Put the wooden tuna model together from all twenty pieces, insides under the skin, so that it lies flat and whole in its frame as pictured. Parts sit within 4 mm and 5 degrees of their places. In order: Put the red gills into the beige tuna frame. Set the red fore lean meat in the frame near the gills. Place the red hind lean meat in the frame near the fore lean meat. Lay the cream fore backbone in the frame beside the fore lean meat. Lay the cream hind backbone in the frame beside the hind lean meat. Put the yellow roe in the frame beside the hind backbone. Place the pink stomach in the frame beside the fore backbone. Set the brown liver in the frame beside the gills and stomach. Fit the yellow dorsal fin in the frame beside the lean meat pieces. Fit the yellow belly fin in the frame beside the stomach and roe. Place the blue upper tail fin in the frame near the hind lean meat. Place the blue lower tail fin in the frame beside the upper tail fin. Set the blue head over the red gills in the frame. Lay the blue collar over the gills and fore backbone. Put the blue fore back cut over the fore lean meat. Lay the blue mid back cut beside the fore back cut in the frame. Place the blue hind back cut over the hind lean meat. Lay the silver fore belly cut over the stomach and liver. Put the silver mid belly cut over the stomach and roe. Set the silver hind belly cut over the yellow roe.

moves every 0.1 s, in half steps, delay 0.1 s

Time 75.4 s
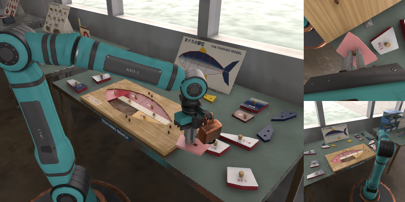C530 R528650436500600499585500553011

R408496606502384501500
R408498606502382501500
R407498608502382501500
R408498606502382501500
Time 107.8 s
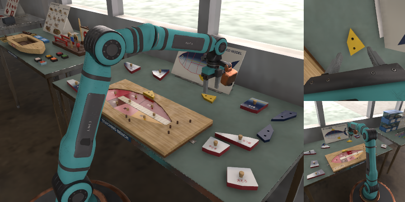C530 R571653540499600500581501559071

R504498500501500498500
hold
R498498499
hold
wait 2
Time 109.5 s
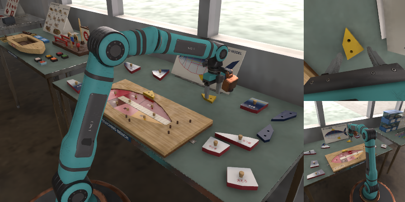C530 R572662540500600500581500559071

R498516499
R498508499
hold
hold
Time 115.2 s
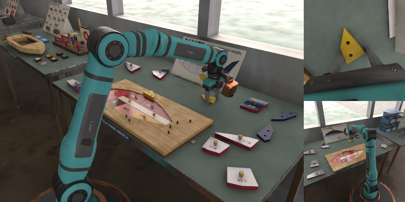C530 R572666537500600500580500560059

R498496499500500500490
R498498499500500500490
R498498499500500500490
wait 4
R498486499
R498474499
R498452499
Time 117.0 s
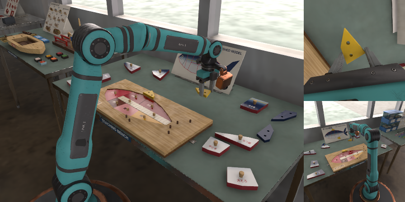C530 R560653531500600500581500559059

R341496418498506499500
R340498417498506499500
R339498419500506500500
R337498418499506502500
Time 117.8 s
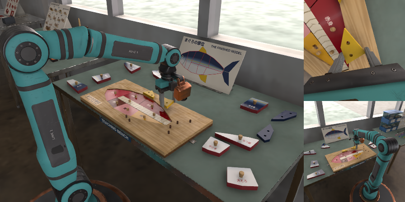C530 R511652506501600500584499554059

R341498418500506500500
R352502425500506500500
R368506432
R399508447
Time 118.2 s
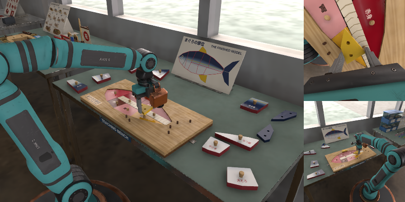C530 R487652493501600500586499551059

R429506463499502502500
R459504478
R481504489
hold
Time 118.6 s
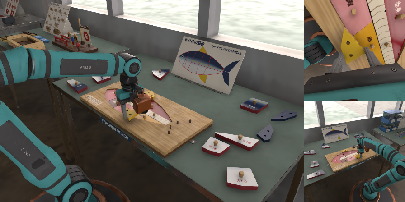C530 R473653486501600500587500550059

hold
hold
R498498499
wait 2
R501500498
R501504498
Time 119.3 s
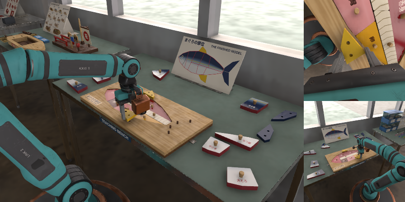C530 R472654486500600500587500550059

R501508498
R498510499
R498512499
R498514499
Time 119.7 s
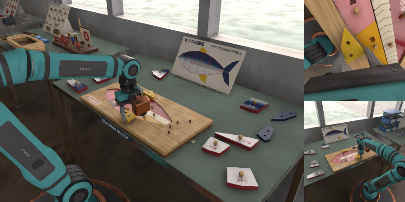C530 R473655486500600500587500550059

R499514497
R499514497
R500512500
R500510500
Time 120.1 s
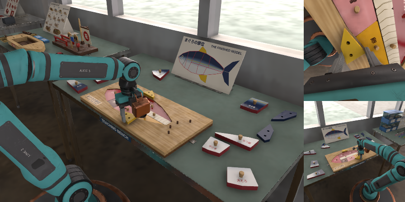C530 R472658486500600500587500550059

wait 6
R501500498
hold
hold
R501500498500500500510
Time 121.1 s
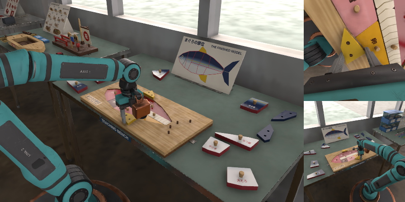C530 R473659486500600500587500550059

R501500498500500500509
hold
hold
R498496499
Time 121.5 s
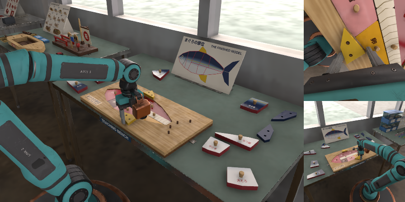C530 R473659486500600500587500550068

R498488499
R498478499
R499468497
R507466499500502500500
R520468500500506500500
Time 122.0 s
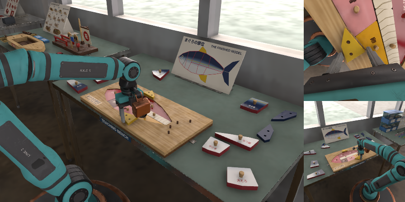C530 R473657486500600500587500550068

R545474502500512500490
R576480505500520500500
R611488505500528500500
R639492506500536500500
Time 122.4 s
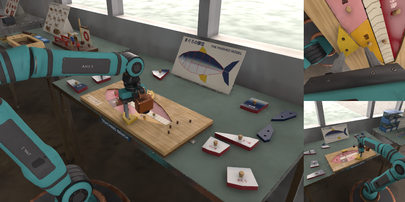C530 R478652486500600500589500545058

R658496507500540500500
R667498507501544498500
R669498508501544498500
R670500506501544498500
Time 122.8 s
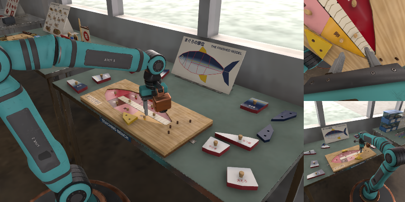C530 R501651487500600500596500526058

R670498506499544497500
R671500507498544499500
R671500509498544499500
R669500508500544500500
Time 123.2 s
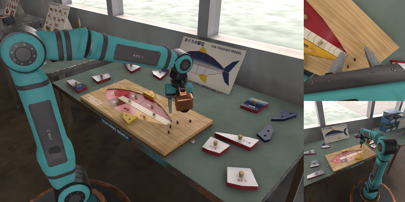C530 R528652489500600500600500503058

R669498508501544498500
R667498507501544498500
R669498508499544497500
R668498510499544497500
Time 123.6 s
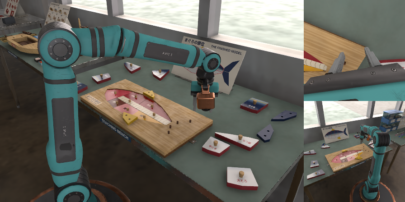C530 R554652490499600500598501479058

R668498510501544498500
R666498509501544498500
R666498509501544498500
R667498507501542498500
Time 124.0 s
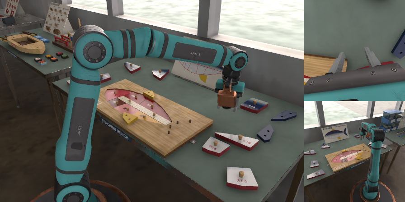C530 R581652492500600500590500456058

R669498508501542498500
R669498508501542498500
R668498510500544500500
R666500509498544499500
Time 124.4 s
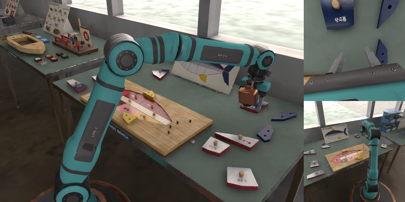C530 R608652493500600500577500437058

R660502508498542499500
R647502507501538498500
R621502507501532498500
R590502504501524498500
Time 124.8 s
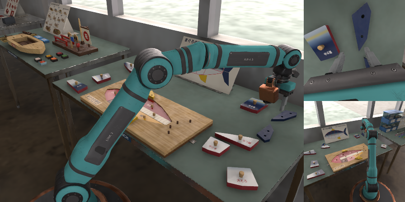C530 R636652494499600499559500419058

R556500502501516498500
hold
hold
hold
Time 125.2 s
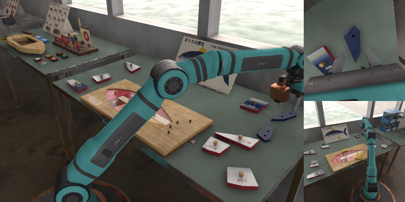C530 R645653495500600500552500414058

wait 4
R496494500
hold
hold
R497512501
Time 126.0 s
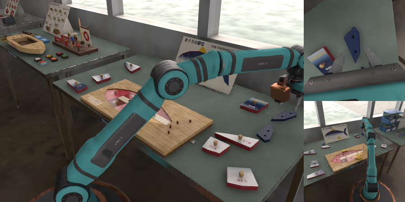C530 R646653495500600500551500414058

R497532501
R497550501
R497558501
R497552501
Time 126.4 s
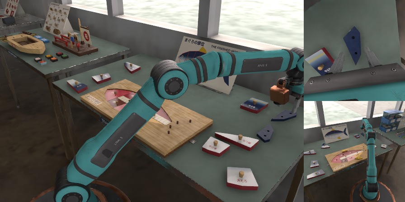C530 R646658495500600500551500414058

R497542501
R498528499
R498516499
hold
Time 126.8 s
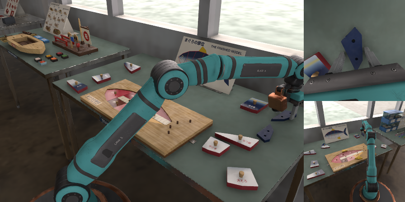C530 R646665495500600500551500414058

hold
hold
R496496498500500500460
R496496498500500500460
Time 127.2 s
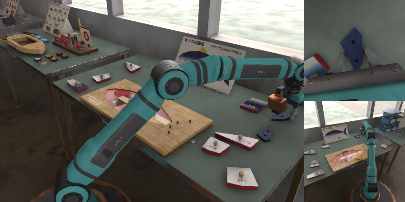C530 R646666495500600500551500414058

R498496499500500500460
R498496499500500500490
R498496499500500500490
R497496501500500500490
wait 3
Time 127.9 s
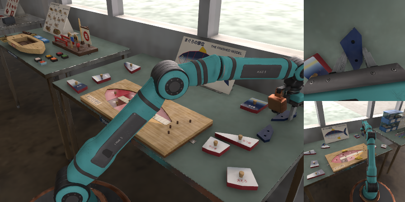C530 R646666495500600500551500414045

hold
R496486498
R496474498
R496452498
R496438498
R486434496501492498500
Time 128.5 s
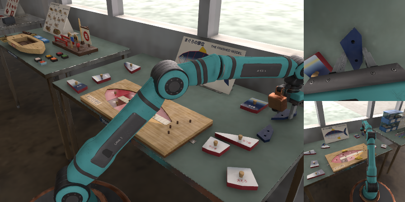C530 R645663495499600500551500414045

R469442495500480500500
R439454491500458500500
R408468486500436500500
R377478482500416500500
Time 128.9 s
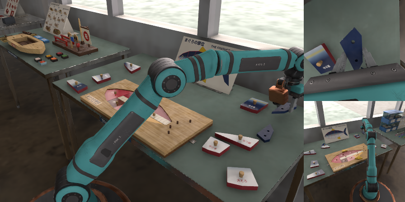C530 R642655495500600500559500419045

R355484478501400498500
R342490477500392500500
R336494477498386499500
R334496476498386499500
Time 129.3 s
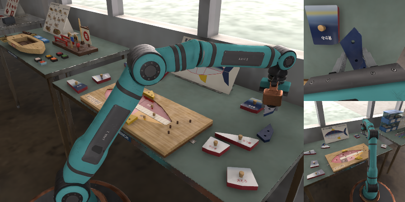C530 R622652492500600500590500456045

R334498476500384500500
R335496474500384500500
R335496474500384500500
R335496474500386500500
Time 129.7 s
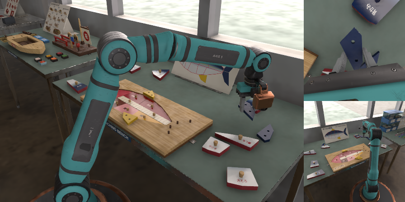C530 R597652488501600500599499517045

R335496474499386502500
R335496474499386502500
R335496474500384500500
R334496476500384500500
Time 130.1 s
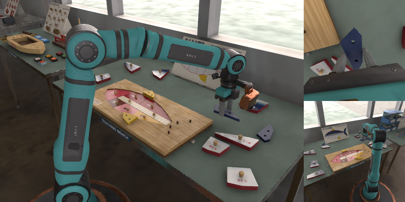C530 R571652484500600500570500571045

R338498478500386500500
R348502478500394500500
R364506478499406502500
R394506483499426502500
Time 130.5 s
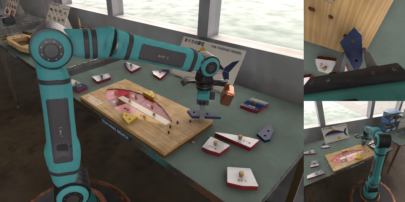C530 R543652480501600500509500600045

R424506489499448502500
R457504494500470500500
R477504497
hold
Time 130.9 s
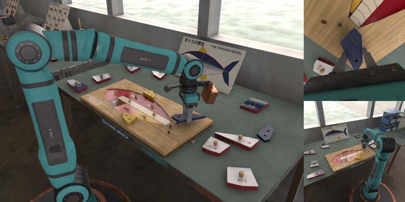C530 R532654478500600500482500598045

hold
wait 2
R498500499
R498504499
R499508502
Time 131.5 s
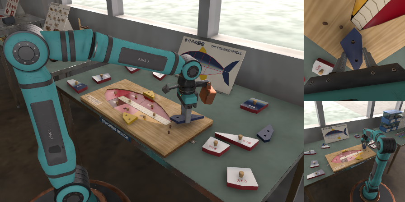C530 R531654478500600500480500598045

R497510501
R497512501
R498512499
R498512499
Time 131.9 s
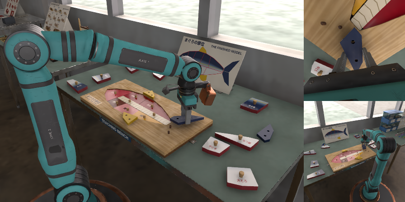C530 R531656478500600500480500598045

R498512499
R498510499
R498508499
hold
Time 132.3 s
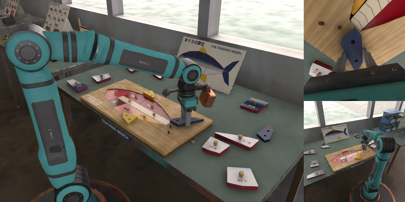C530 R531658478500600500480500598045

R498502499
hold
hold
hold
R498498499500500500510
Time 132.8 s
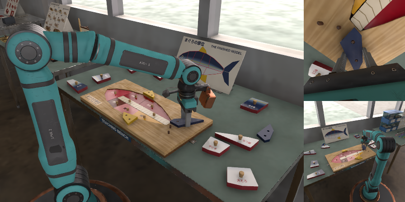C530 R531659478500600500480500598045

R498498499500500500509
hold
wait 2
R498492499
R498484499
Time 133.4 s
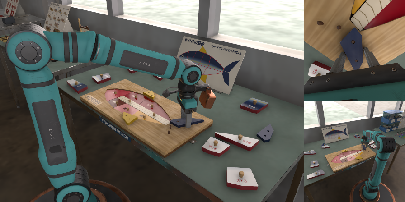C530 R531659478500600500480500598054

R498472499
R500464500500498500500
R510464498500496500500
R528468495500492500503
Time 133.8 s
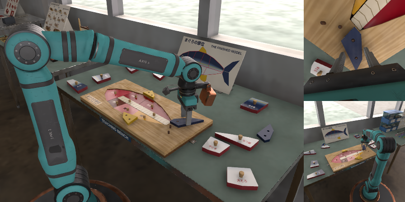C530 R531655478500600500479500598054

R561478489500486500500
R596484485500478500500
R630490478500472500500
R653492473500466500500
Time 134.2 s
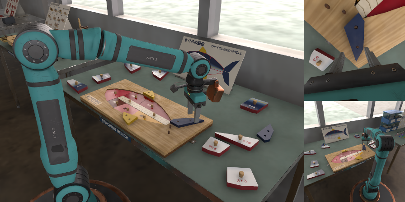C530 R541652477500600500471500596057

R666496469500464500500
R672498470500462500500
R672498470501462498500
R672498470501460498500
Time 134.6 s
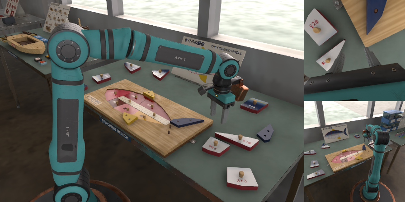C530 R567651473499600500453499588057

R673498468499460497500
R672500470499462497500
R661502471498464499500
R644502475500468500500
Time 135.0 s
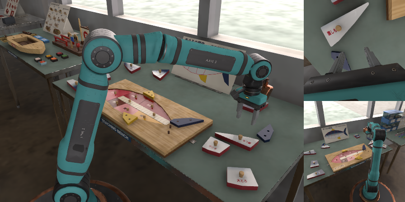C530 R595652468499600500436499577057

R608502482500476500500
R575502487501482498500
R541500491
hold
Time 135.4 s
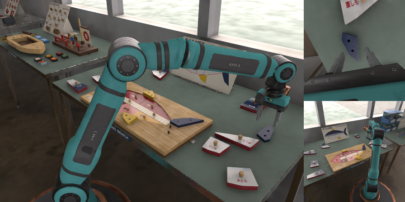C530 R612653465499600500426499567057

hold
hold
hold
R497514501
R499532502
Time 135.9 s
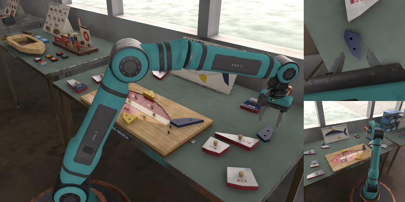C530 R614653465500600500425499566057

R499552502
R499558502
R498554499
R496542498
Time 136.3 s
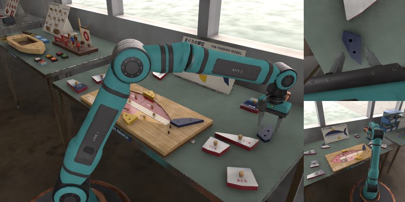C530 R614661465499600500425499566057

R496528498
R496516498
hold
hold
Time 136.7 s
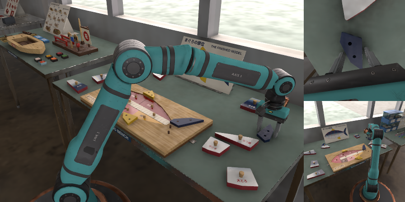C530 R614666465500600500425499566057

R497498501
R497498501500500500460
R497498501500500500460
R498496499500500500460
R498496499500500500490
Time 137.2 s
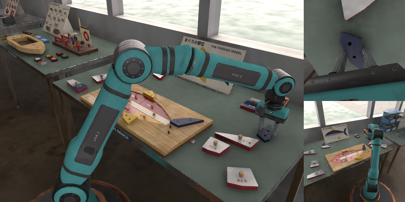C530 R614666465500600500425499566045

R498496499500500500490
R498496499500500500490
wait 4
R498486499
R498474499
R498454499
R496438500500502500500
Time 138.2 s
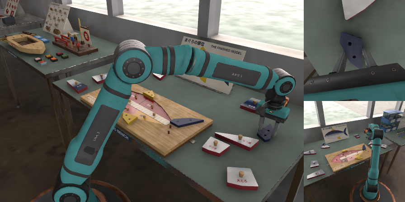C530 R614665465499600500425499566045

R485436500500508500500
R472442499500520500500
R446456498500540500500
R418468497500560500500
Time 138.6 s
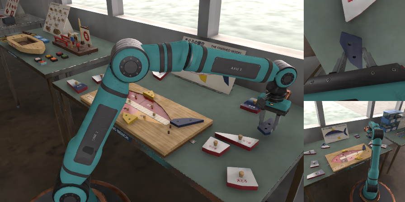C530 R613656465499600500428499569045

R391478496498582499500
R371486496498596499500
R360492496500606500500
R356496496500608500500
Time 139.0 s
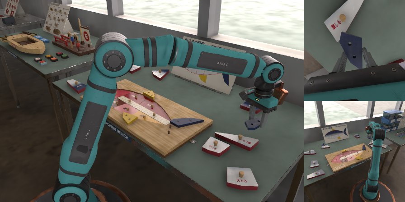C530 R598652465500600500459500591045

R356496496500610500500
R354496495500610500500
R356496496500610500500
R354496495500610500500
